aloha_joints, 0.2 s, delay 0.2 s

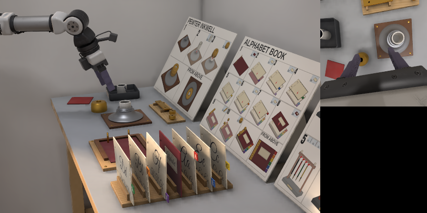R joints -68 88 90 111 104 73 -36, 775 83 106, 37 -7 -93, -17 -99 0, 72. Torso joints 640. Base. Camera 32 -1422 556, 51 81 -30, 84 -54 -3
[-1.185, 1.536, 1.568, 1.945, 1.818, 1.267, -0.620, 0.65, 0.640, 0.000, 0.000, 0.000]

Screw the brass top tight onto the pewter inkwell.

[-1.097, 1.593, 1.588, 1.716, 1.598, 1.466, -0.475, 0.65, 0.640, 0.000, 0.000, 0.000]
